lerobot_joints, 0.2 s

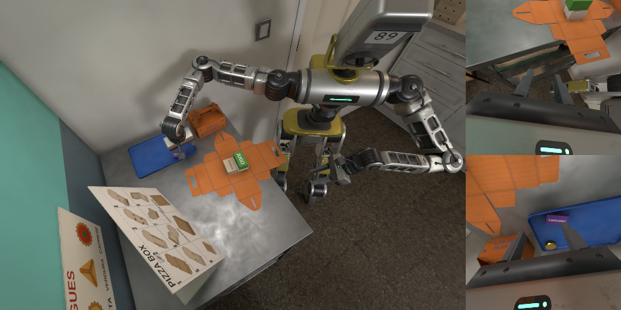R joints 77 107 -86 97 85 -96 -45, 203 -601 948, -28 -9 -96, 56 -82 -9, 72. L joints 49 38 -72 130 -116 56 -6, 292 -40 926, 2 -72 -69, -100 -2 0, 40. Torso joints 421. Base. Camera 723 -297 1696, -55 -9 -83, -11 99 -4
{"right_j1.pos": 76.7, "right_j2.pos": 107.0, "right_j3.pos": -86.0, "right_j4.pos": 96.8, "right_j5.pos": 85.1, "right_j6.pos": -95.9, "right_j7.pos": -45.3, "right_grip.pos": 65, "left_j1.pos": 49.4, "left_j2.pos": 37.9, "left_j3.pos": -72.5, "left_j4.pos": 130.0, "left_j5.pos": -116.1, "left_j6.pos": 56.3, "left_j7.pos": -5.7, "left_grip.pos": 36, "t1.pos": 421.3, "forward.pos": 0.0, "left.pos": 0.0, "turn_left.pos": 0.0}

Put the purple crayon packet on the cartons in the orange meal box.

{"right_j1.pos": 75.9, "right_j2.pos": 106.3, "right_j3.pos": -87.7, "right_j4.pos": 89.6, "right_j5.pos": 85.7, "right_j6.pos": -92.0, "right_j7.pos": -37.0, "right_grip.pos": 65, "left_j1.pos": 49.4, "left_j2.pos": 37.9, "left_j3.pos": -72.5, "left_j4.pos": 130.0, "left_j5.pos": -116.1, "left_j6.pos": 56.3, "left_j7.pos": -5.8, "left_grip.pos": 36, "t1.pos": 421.3, "forward.pos": 0.0, "left.pos": 0.0, "turn_left.pos": 0.0}
